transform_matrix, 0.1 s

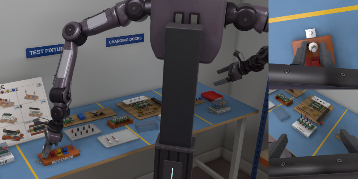R 347 -153 280, 21 83 -52, 97 -10 22, 110. L -198 570 35, -20 32 -93, 85 53 0, 26. Base. Camera -1461 -111 922, 90 20 -38, 23 -97 2
right matrix: -0.129 0.970 0.207 0.347 0.547 -0.105 0.831 -0.153 0.827 0.220 -0.517 0.280; gripper: 0.110
left matrix: -0.489 0.849 -0.200 -0.198 0.787 0.529 0.318 0.570 0.376 -0.002 -0.927 0.035; gripper: 0.026
base: 0.000 0.000 0.000

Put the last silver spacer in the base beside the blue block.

right matrix: -0.129 0.970 0.207 0.347 0.546 -0.105 0.831 -0.153 0.828 0.220 -0.516 0.280
left matrix: -0.489 0.849 -0.200 -0.199 0.787 0.528 0.320 0.570 0.377 -0.001 -0.926 0.041
